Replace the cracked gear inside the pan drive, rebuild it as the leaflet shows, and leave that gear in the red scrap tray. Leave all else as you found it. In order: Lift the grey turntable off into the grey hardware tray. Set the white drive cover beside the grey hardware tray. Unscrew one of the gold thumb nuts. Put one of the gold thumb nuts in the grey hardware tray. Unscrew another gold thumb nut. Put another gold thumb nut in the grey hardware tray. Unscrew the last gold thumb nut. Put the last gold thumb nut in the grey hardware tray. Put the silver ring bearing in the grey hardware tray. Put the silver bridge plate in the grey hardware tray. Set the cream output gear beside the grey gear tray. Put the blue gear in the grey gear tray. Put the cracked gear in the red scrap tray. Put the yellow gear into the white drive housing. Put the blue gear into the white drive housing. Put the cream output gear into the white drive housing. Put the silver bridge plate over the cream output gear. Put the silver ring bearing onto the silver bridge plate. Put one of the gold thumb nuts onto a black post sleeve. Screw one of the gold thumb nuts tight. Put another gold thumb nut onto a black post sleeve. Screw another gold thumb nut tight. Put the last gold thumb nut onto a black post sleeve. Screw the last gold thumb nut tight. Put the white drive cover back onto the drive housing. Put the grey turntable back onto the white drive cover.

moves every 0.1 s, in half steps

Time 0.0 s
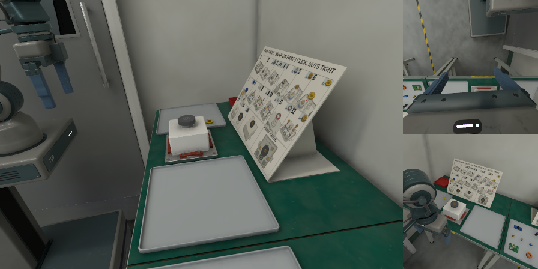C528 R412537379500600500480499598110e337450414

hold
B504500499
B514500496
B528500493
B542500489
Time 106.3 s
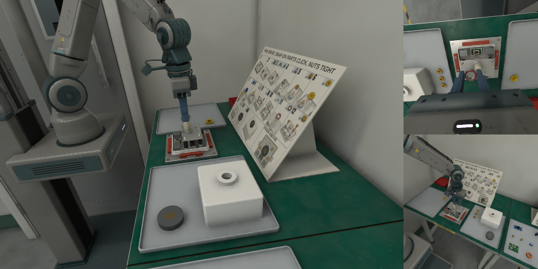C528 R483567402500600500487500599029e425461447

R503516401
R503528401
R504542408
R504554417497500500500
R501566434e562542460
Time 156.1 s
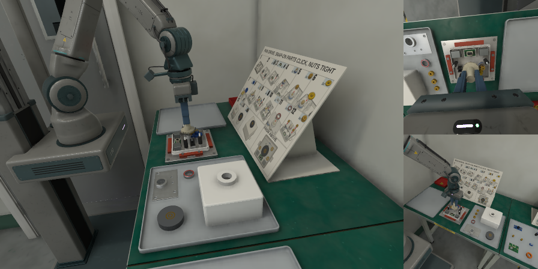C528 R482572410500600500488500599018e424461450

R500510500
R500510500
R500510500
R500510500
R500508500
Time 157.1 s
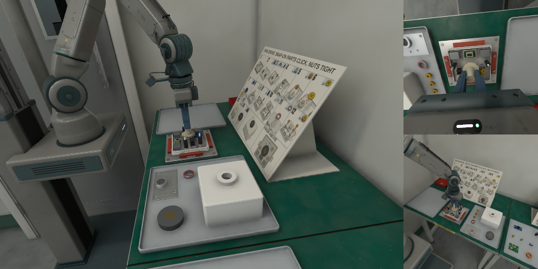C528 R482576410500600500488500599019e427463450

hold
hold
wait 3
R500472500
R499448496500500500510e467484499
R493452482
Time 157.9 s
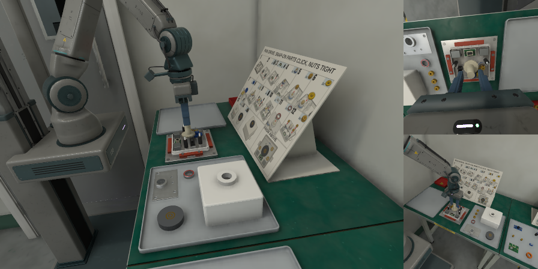C528 R482570409500600500488500599043e423461450

R489472463
R479488434
R469498410
R466510398
R466518398499500501500e538510462
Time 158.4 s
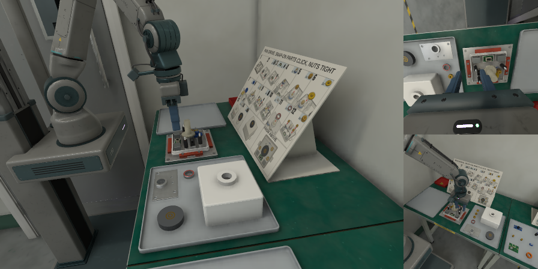C528 R476568390500600501488499599043e424459441

R467528400e548516460
R469536404e551522452
R473548411
R476558425
R482556448
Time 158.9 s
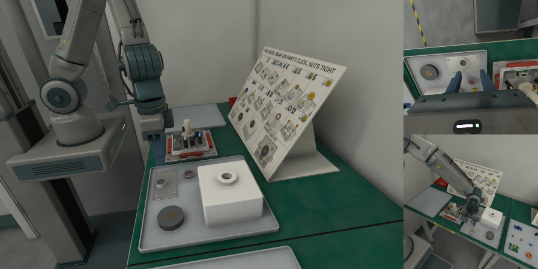C528 R468579366500600500488500599043e438465427

R489546472
R496532487
R499520496
R499512499
R500506500
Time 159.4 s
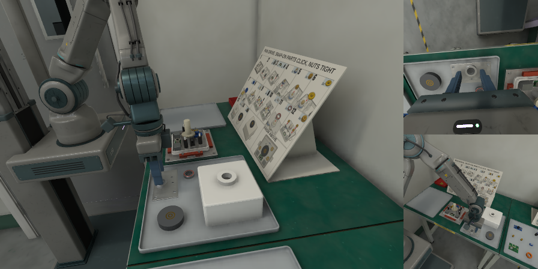C528 R467587362500600500488500599043e443469422

hold
R500500500
hold
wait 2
R500512500
R500522500
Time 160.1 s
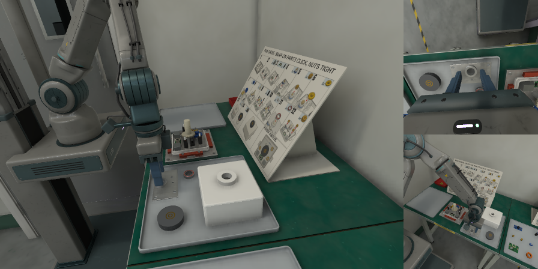C528 R467588362500600500488500599043e443470422

R500522500
R499514501e511510500
R500508500
R500506500
hold
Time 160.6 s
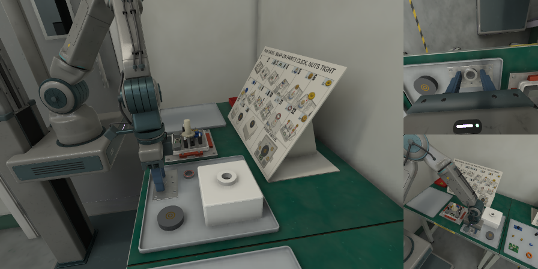C528 R467592362500600500488500599043e446472421

R500500500
R500500500500500500460
R500500500500500500460
R500500500500500500469
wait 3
R500492500
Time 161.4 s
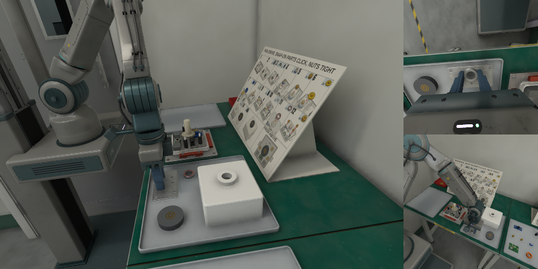C528 R467592362500600500488500599031e446472421

R501478501
R504446510
R507420524
R513414547
R523422568e441464560
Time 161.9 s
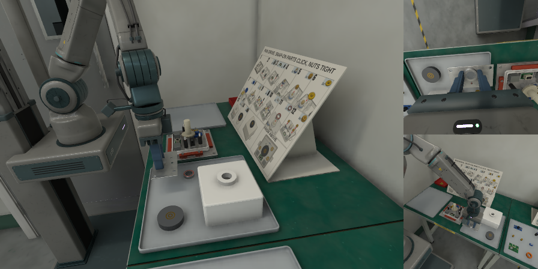C528 R468577367500600500488500599031e436464428

R528438585e445472561
R531452596e449478554
R534468602e455484548
R536480603e465490544
R536492603e476498541
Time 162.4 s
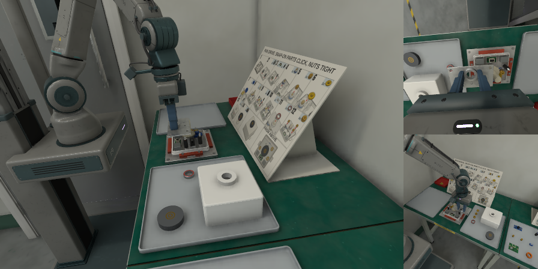C528 R477565393500600499488501599031e423459443

R531502596e485502538
R524510572e496506530
R516514544e503506520
R509514520501500499500e507504510
R501510507e504502504
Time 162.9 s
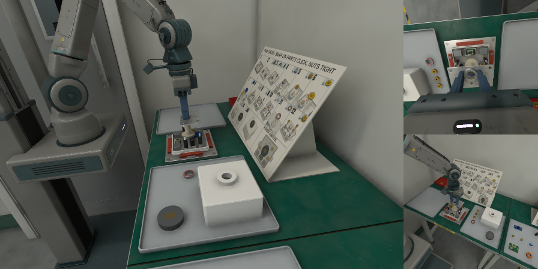C528 R483568409500600500488500599031e422460450

R500504503
hold
hold
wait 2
R499504499
R499506499
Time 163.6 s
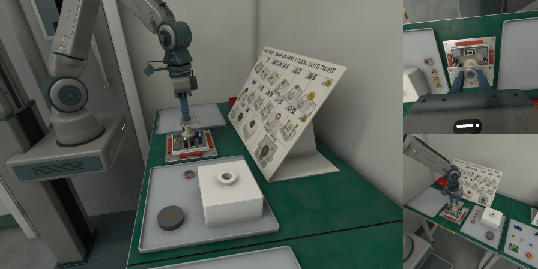C528 R482569410500600500488500599031e422460450

R500510500
R501510499
R501510499
R500510500
R499512501
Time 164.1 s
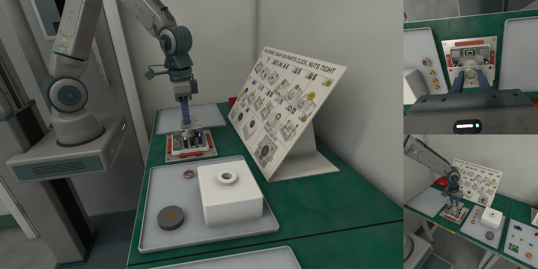C528 R483572410500600500488500599031e424461451

R500512500
R500510500
R499510499
R499510499
R500512500
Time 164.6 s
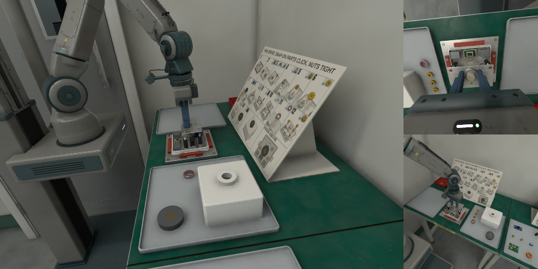C528 R482575410500600500488500599031e426462451

R501512501
R500510500
R500510500
R500510500
R500510500
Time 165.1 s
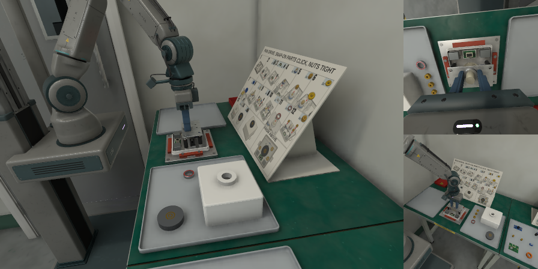C528 R482578410500600500488500599031e428463451

R500510500
R500510500
R500510500
R500508500
hold
R500500500
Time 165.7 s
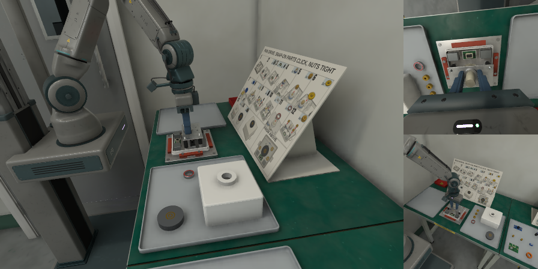C528 R483580410500600500488500599031e430464451

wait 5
R499498499
hold
hold
R500502500
hold
R499504499
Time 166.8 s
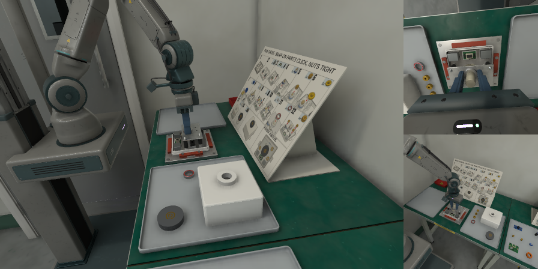C528 R482580410500600500488500599031e430464451

hold
hold
hold
R500500500500500500512
hold
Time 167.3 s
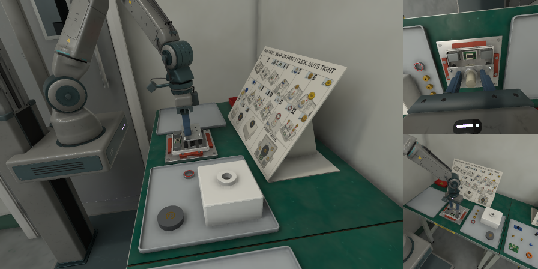C528 R482580409500600500488500599043e430464451

hold
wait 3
R500480500
R500458500
R500446500
R501448496
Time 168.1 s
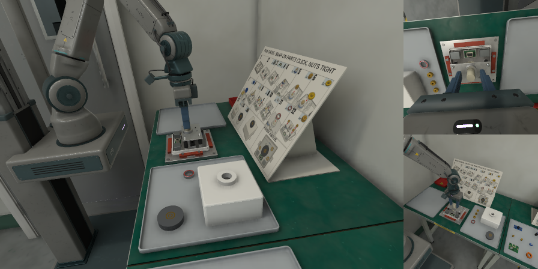C528 R482573410500600500488500599043e425461450

R501460479
R501474456
R504490425e528508477
R504504402e549518470
R504520391
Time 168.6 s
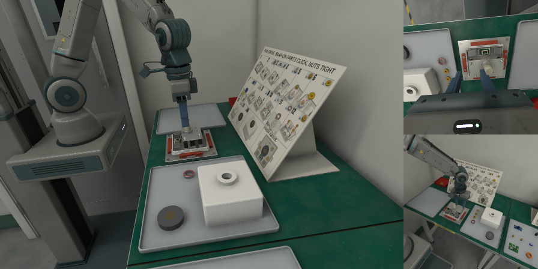C528 R483567395500600500488500599043e428461444

R504536391
R504554402
R504566419
R503564446e555540465
R500556472
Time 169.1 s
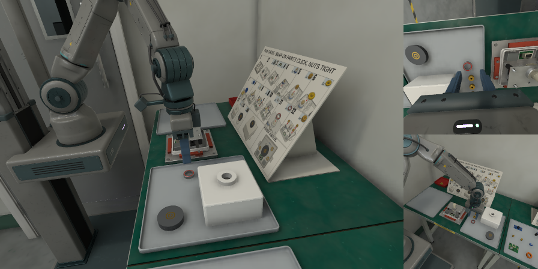C528 R484582371500600501488499599043e445471430

R500540489
R499524496
R499514499
R500508500
hold
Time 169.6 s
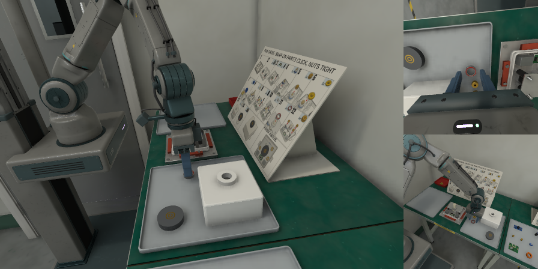C528 R484588369500600500488500599043e449474428

hold
hold
R501512501
R501522501
R500520500
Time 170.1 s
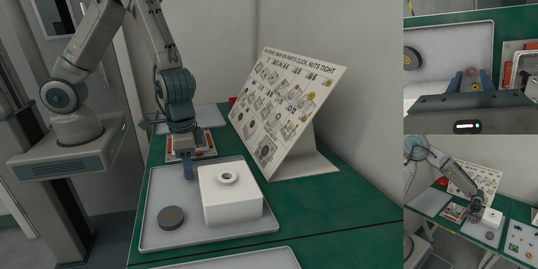C528 R484591369500600500488500599043e450476428

R500514500
R500508500
R500506500
hold
R500500500500500500460
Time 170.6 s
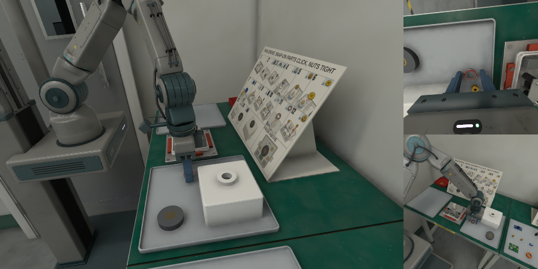C528 R484593370500600500488500599043e451477427

R500500500500500500460
R500500500500500500466
hold
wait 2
R500486500
R500468500
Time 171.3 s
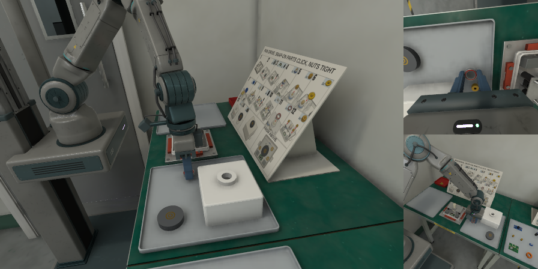C528 R484591369500600500488500599029e451476427

R499444507
R499428521e462468533
R499422541
R497430559
R496442575
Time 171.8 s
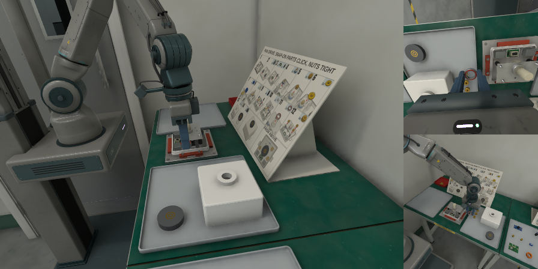C528 R484573380501600500488500599029e439467436

R497456585
R497470593e445476544
R497480593e451482541
R496492586e458486534
R496500575e470492527
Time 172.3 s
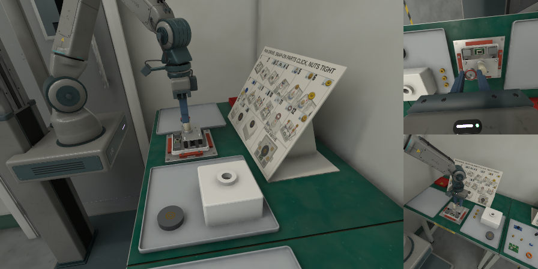C528 R483567404500600500488500599029e424460447

R499508552
R500510531
R500510514
R499506504
R500504500
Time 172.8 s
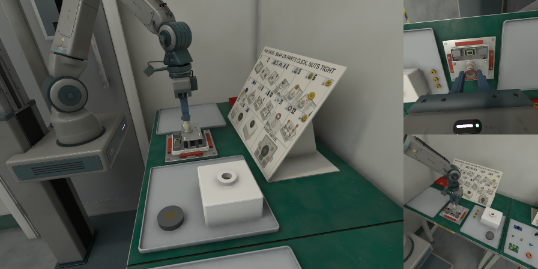C528 R482569410500600500488500599029e422460450

hold
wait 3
R500502500
R500504500
R500508500
R500510500
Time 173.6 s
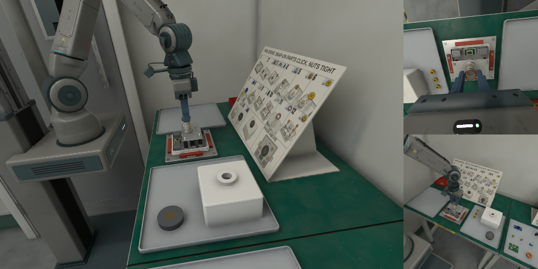C528 R483570410500600500488500599029e423460450

R500510500
R499510499
R499510499
R500510500
R500510500
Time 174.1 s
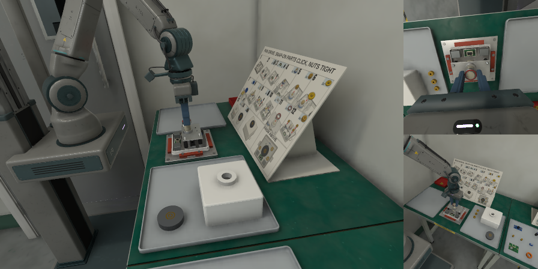C528 R483573410500600500488500599029e425461450

R500510500
R500510500
R500510500
R500510500
R500512500
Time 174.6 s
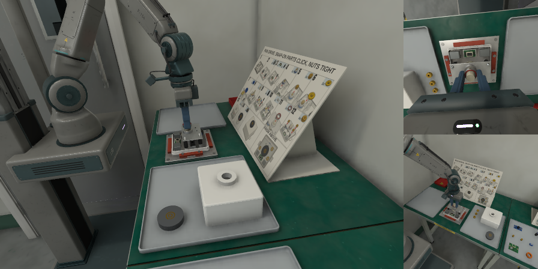C528 R483576410500600500488500599029e427462450

R500512500
R500510500
R500506500
R500506500
hold
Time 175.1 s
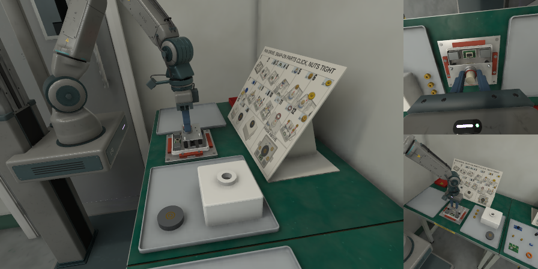C528 R483578410500600500488500599029e428463450

hold
R500500500
hold
hold
hold
hold
hold
R500500500500500500514
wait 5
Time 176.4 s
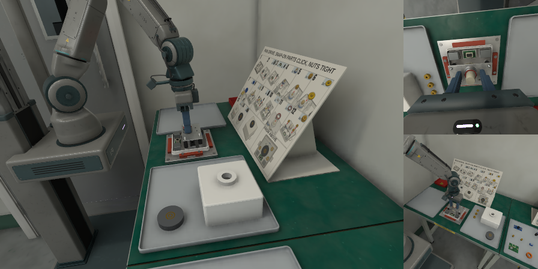C528 R483578410500600500488500599043e428463450

R500464500
R500432497
R503438483
R511464463500500500487
R523488435
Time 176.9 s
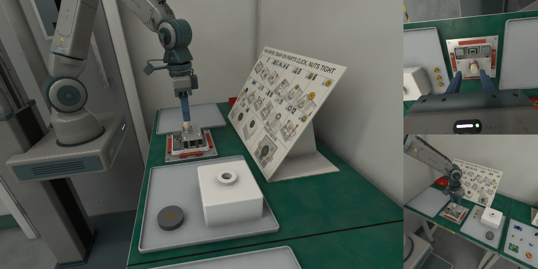C528 R484567406500600500488500599034e423460447

R530508411e564528476
R532526400e582538469
R531540401e583544459
R528556409
R524566422
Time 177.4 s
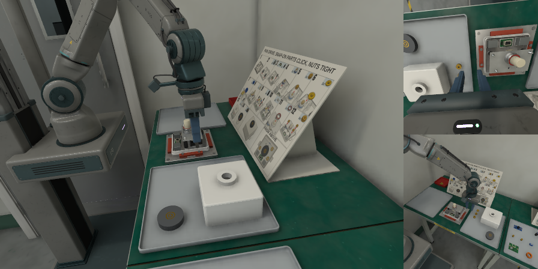C528 R492575381500600500488500599030e443470437

R517562446
R510552470
R504536487
R503524494
R501514499500500500500
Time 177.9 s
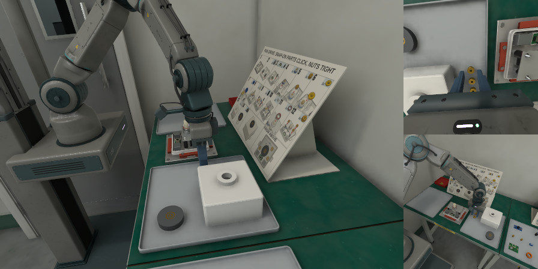C528 R494587373500600500488500599030e452477430

R501508501
hold
hold
hold
R500510500
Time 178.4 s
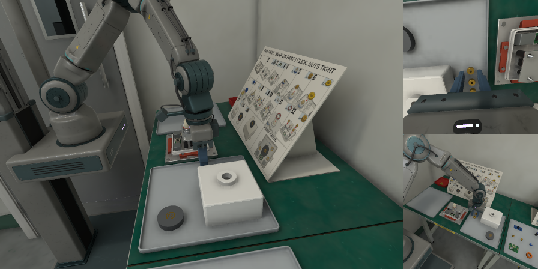C528 R495588373500600500488500599030e453478430

R499520501
R497520500
R499514499
R500510500
R501506501
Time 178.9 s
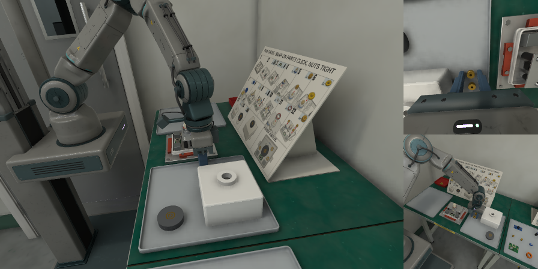C528 R494593373500600500488500599030e454480429

hold
hold
R500500500500500500470
hold
hold
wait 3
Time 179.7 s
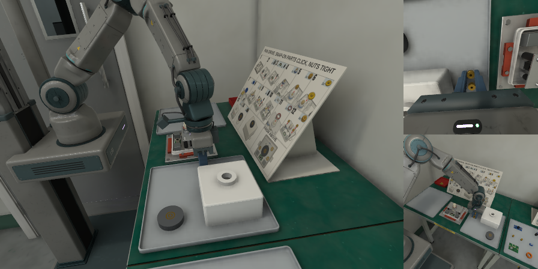C528 R494593373500600500488500599017e455480429

R500488500
R499470501500496500500e490490513
R494444514500476500500e468468518
R490424533499452501500
R482418552499430501500
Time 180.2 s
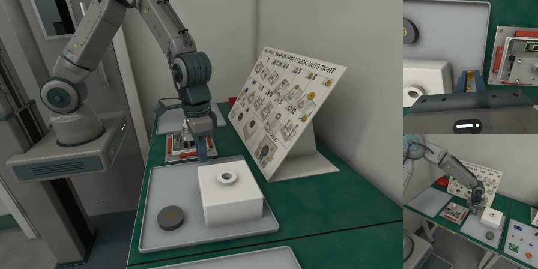C528 R493582376500600500470500595017e447473432

R476424569500414500500
R472436582501406501500
R469446591500406503500e408448510
R469458596499406501500e411456507
R469470599500406500500e417464499
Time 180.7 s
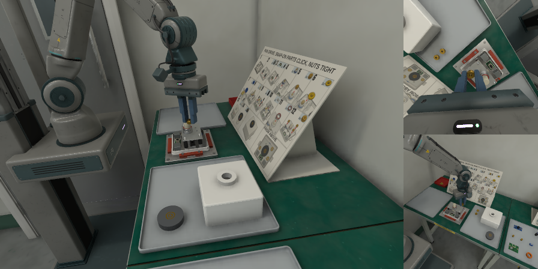C528 R486565399500600499408501539017e422457435

R468490595501408501500e434476496
R469510591501408501500e456486499
R476536572500406500500
R486552548500408500500
R493552524500422500500
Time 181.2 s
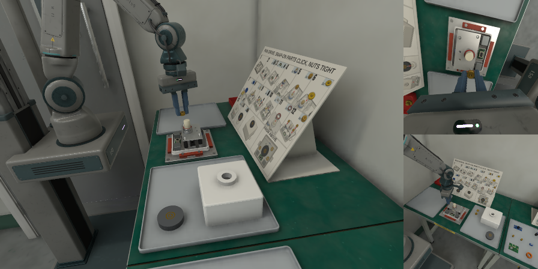C528 R479570420500600500411500454017e414454435

R497540508500440500500
R499524501500464500500
R500512500500482500500
hold
hold
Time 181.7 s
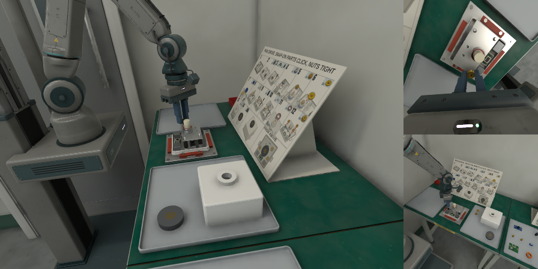C528 R478576421500600500430500428017e417455435

hold
R500502500
R500504500
R500506500
R500506500
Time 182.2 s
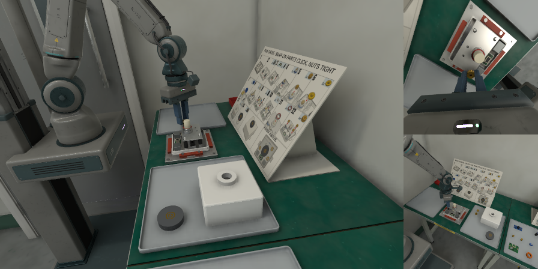C528 R478577421500600500430500428017e418456435

R500508500
R500508500
R500508500
R500506500
hold
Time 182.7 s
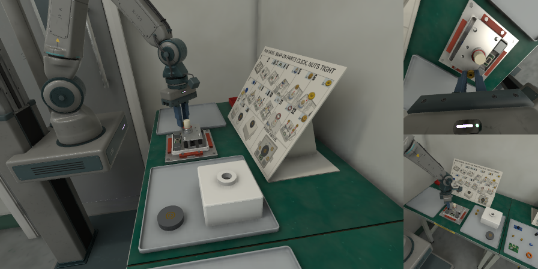C528 R478579421500600500430500429017e420456435

hold
R500502500500544500500
R501502499500588500500
R501502499500606500500e506506528
R500502500501608499500
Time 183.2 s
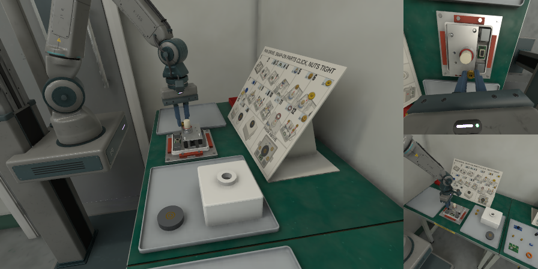C528 R478579421500600500402500483017e420457438

R500502500501608499500
R500502500500608500500e507508533
R500502500500608500500
R501502499501608499500
R501502499501608499500e507514538
